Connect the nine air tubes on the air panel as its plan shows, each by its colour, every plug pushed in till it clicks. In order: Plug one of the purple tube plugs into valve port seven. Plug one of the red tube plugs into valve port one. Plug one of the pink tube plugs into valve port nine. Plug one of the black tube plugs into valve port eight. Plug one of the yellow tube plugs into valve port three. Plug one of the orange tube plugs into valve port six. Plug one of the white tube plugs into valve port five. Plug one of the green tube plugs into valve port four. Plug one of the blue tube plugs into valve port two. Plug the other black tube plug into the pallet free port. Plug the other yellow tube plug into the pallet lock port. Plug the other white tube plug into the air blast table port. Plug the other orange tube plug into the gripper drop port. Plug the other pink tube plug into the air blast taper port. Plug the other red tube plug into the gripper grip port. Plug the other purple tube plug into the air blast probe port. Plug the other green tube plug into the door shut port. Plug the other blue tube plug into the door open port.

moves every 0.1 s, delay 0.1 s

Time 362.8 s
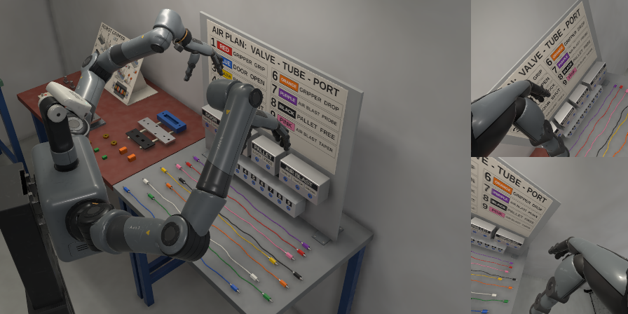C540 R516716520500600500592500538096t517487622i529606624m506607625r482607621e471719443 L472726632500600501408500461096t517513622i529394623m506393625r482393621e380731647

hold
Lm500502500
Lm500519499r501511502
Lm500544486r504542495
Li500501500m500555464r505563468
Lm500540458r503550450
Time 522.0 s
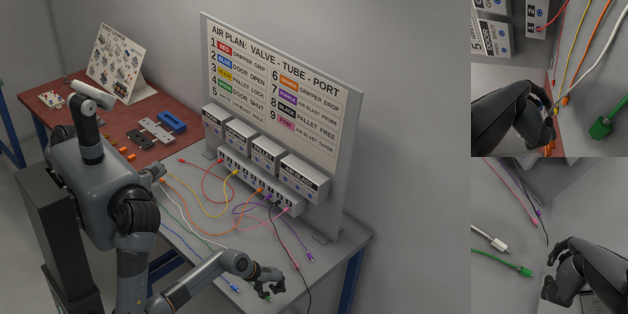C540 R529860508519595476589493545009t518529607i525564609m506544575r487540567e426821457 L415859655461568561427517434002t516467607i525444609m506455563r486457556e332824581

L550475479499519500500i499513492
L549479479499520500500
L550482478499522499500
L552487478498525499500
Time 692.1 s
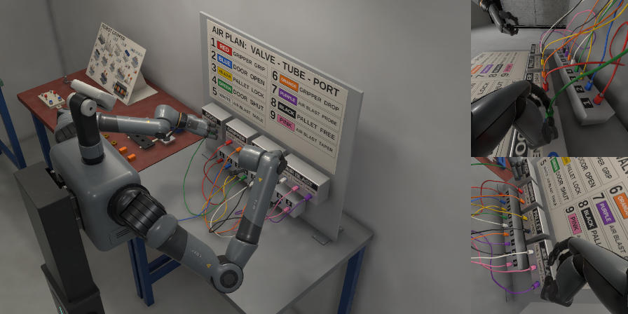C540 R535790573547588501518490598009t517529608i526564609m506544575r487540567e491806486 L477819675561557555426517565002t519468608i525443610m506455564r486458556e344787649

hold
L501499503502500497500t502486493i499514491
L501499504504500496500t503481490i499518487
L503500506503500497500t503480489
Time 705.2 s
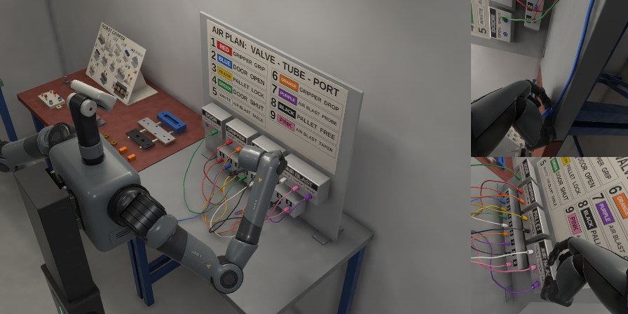C540 R535790573547588501518489598009t517529608i526564609m506544575r487540567e491806487 L381872651472572563422521441002t517467606i525443606m506455563r486458557e301790600

L499506501507500504500e505511497
hold
hold
Li500501502r500499500
Lt502495500m500500501
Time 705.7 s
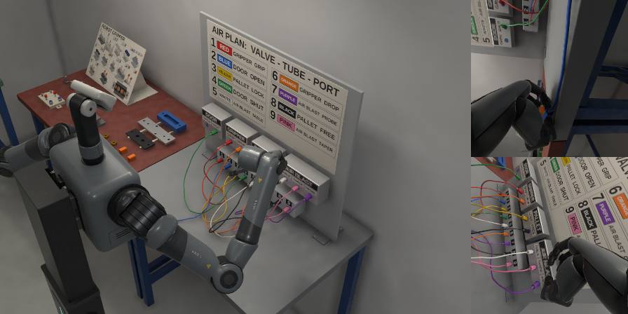C540 R535790573547588501518489598009t517529608i526564609m506544575r487540567e491806487 L381872651469565569421523443002t516468606i525443606m506455563r486458557e303794598

L498503502499500501500t502491498i499505500r500500501
L498499502t503487495i499508498
L502491505498500502500i499509497
L508481507497502502500t503487494i499511495r500500499
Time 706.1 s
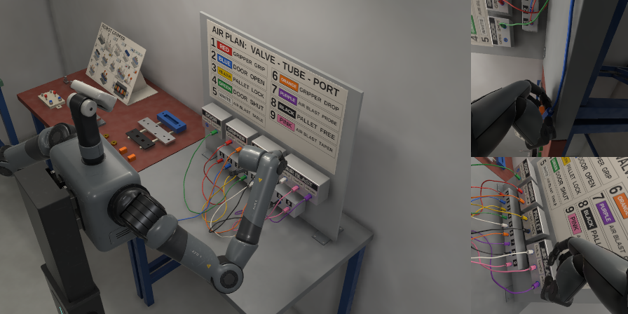C540 R535790573547588501518489598009t517529608i526564609m506544575r487540567e491806486 L381871651468566568421521443001t516466606i525443608m506455564r486457558e303794598

L519475512497504502500i499512494
L529474517498506502500m500500499
L539475523499508501500e511505525
L545477527499510500500e516507530
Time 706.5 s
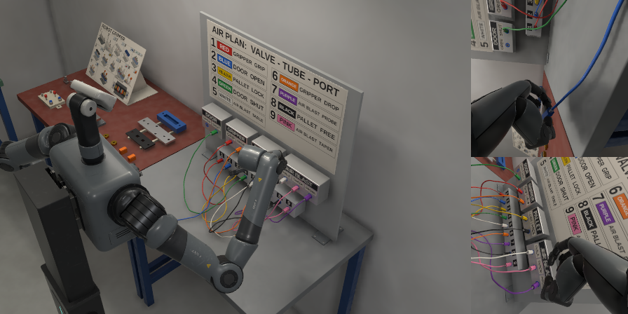C540 R535790573547588501518489598009t517529608i526564609m506544575r487540567e491806487 L391861658471568567416516448000t515466606i525443608m506455564r486457557e303792603

L548477529500511499500e520508532
L550476529500511499500e522508533
L550476529499511500500e525506535
L549476529499511500500e527503535
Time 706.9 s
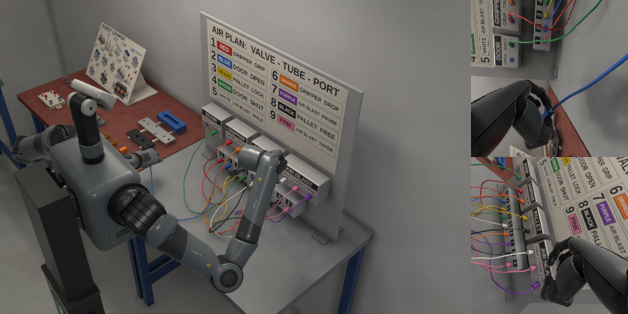C540 R535790573547588501518490598009t517529608i526564609m506544575r487540567e491806486 L412851670482568571409516462000t515466606i525443608m506455563r486457556e312796617

L547475526499513499500e524496533
L544473522499515499500e520487532
L537470513499520500500
L530466505498524500500
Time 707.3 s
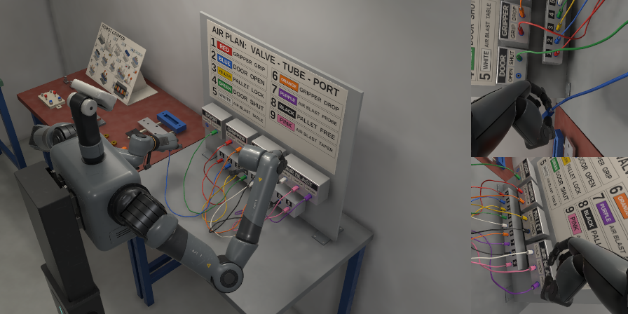C540 R535790573547588501518490598009t517529608i526564609m506544575r487540567e491806486 L435838681500570572402515485000t515466606i525443608m506455563r486457556e324791635

L525463498497528500500
L522461493496531500500
L522461491496532501500
L521463491496531501500
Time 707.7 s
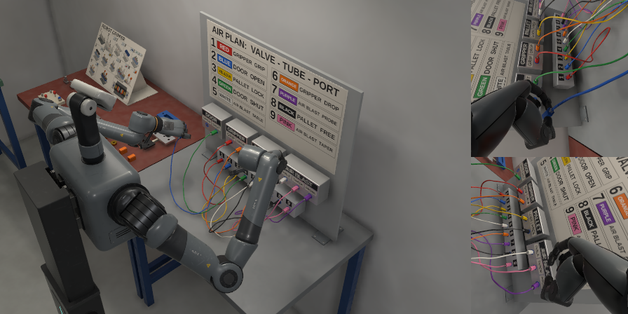C540 R535790573547588501518489598009t517529608i526564609m506544575r487540567e491806486 L445823679526572564404514523000t515466606i525443609m506455563r486457556e324773643

L514475495497521501500
L507488499498510500500
L503496500499505500500
L502498500499504500500
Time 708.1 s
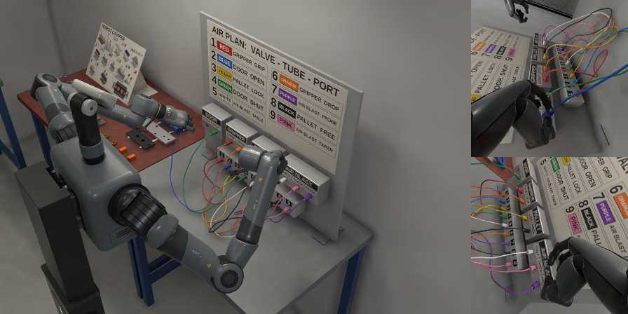C540 R535790573547588501518489598009t517529608i526564609m506544575r487540567e491806486 L452814677541574553413514548000t515465606i525443609m506455563r486457556e331750648

L503498500499504500500
L504498500499504500500
L504497500500503500500
L505498499500504500500
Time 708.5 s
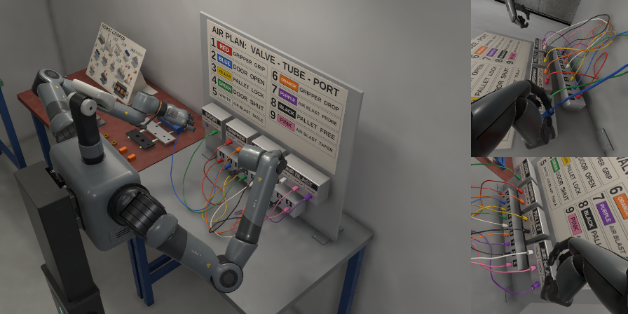C540 R535790573547588501518489598009t517529608i526564609m506544575r487540567e491806486 L454813677544575550416514552000t515465606i525443609m506455563r486457556e333747649

L504498499499504500500t505488495i499512493
L504496501500504500500
L507504505500504501500e514492506
L512512509499504501500e520498510
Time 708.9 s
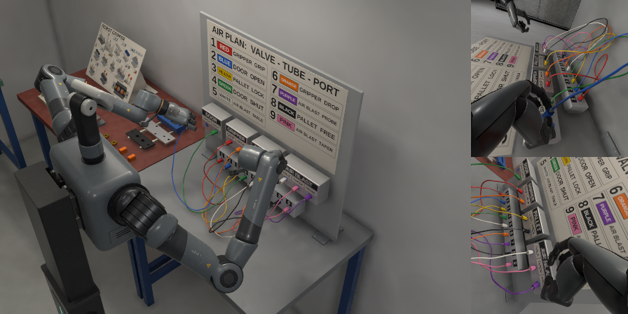C540 R535790573547588501518489598009t517529608i526564609m506544575r487540567e491806486 L456813678546575547419514557000t516466606i525443609m506455563r486457556e337743650

L514518510e519507511
L512521510500501500500e516514510
L508515507
L504508504
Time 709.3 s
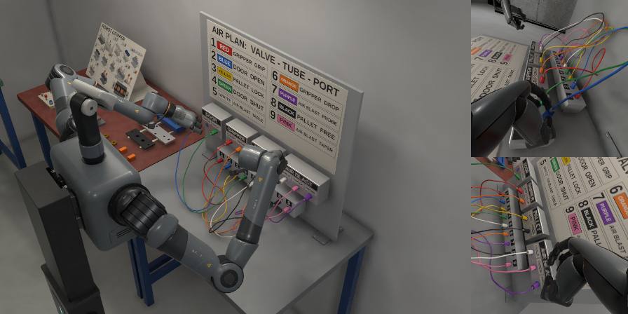C540 R535790573547588501518490598009t517529608i526564609m506544575r487540567e491806486 L461820681547576545421514559000t516466606i525443609m506455563r486457556e343746654

L502503502
hold
hold
hold
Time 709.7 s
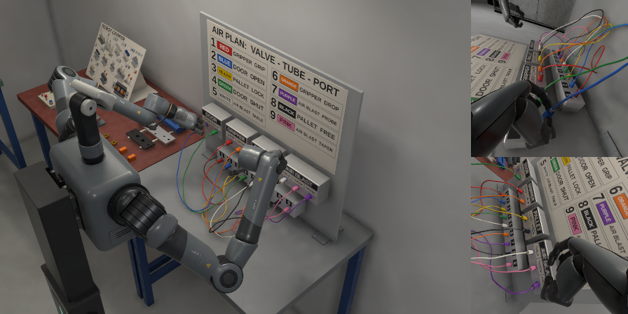C540 R535790573547588501518489598009t517529608i526564609m506544575r487540567e491806486 L462822682547575545421514559000t516466606i525443609m506455563r486457556e345748655

hold
Le499504500
Le498508500
L499501499e498510500
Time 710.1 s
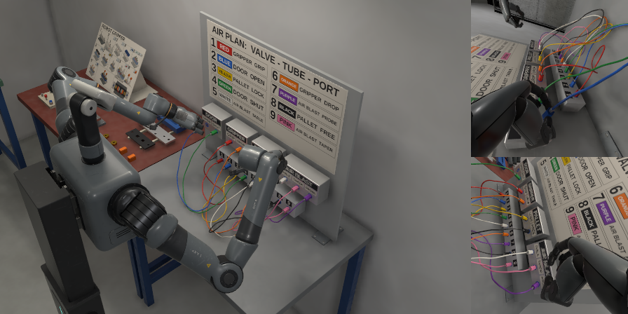C540 R535790573547588501518489598009t517529608i526564609m506544575r487540567e491806486 L462821682547575546420514559000t516466606i525443609m506455563r486457556e344750655

Le498510500
Le498510500
Le496512499
Le497514499
